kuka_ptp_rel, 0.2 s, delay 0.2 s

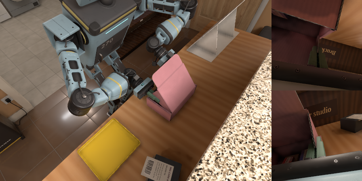R joints 105 34 -112 124 -20 -98 110, 551 -140 909, 99 -7 -8, -7 -100 -3, 3. L joints 118 25 -107 124 -163 93 110, 543 69 926, 90 -1 -44, -2 100 -4, 3. Torso joints 380. Base. Camera 790 -520 1590, -43 42 -80, 76 65 -7

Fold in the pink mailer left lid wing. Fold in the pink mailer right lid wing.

R: GRIP(4.7)
L: PTP_REL {A1 -0.01, A2 0.10, A3 0.14, A4 0.50, A5 0.05, A6 0.43, A7 -0.01}
L: GRIP(15.7)
